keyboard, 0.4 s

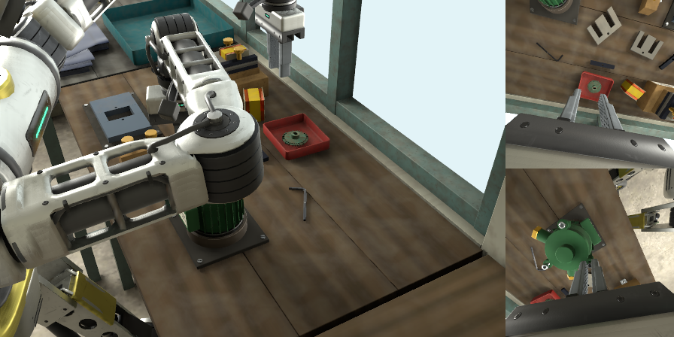R -125 517 732, -1 100 0, -99 -1 -13, 9. L 38 462 938, 0 100 0, -43 0 90, 34. Base. Camera 679, -2 60 80, 100 3 0

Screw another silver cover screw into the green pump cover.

R> e36 x8
